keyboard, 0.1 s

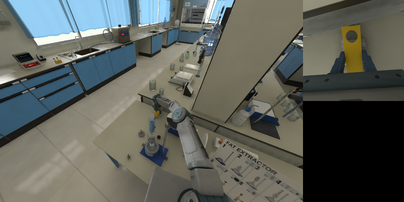R 74 805 714, 10 98 15, 78 1 -63, 37. Base. Camera 843, 0 67 74, 100 0 0

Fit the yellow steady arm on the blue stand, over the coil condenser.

> a3 r14 s4 q2 x10
